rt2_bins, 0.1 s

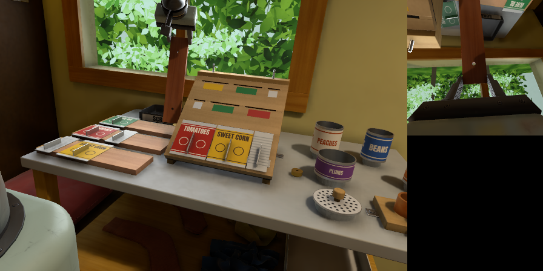R 803 98 306, 77 20 -61, -22 97 4, 55. Base. Camera -46 -257 326, 90 27 -34, 31 -95 6

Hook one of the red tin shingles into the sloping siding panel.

0 118 139 127 130 137 134 151 128 128 128
